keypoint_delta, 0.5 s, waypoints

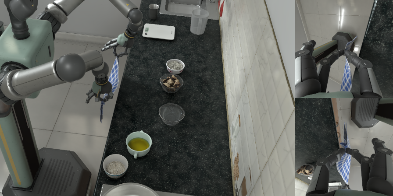R -144 1197 1215, 2 98 20, -99 0 11, 0, tips 0 -6 145, 23 77 145, 0 11 147, -23 84 143. L -100 1194 1584, -42 91 4, 90 42 -10, 0, tips 0 11 146, 23 -78 145, 0 -5 149, -23 -87 141. Camera 1345, 4 69 72, 100 -6 0

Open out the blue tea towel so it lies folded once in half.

R500540499500500501500500501t500508496i500500499m500486495r500505496 L501540500t500488495m500519491r500500500
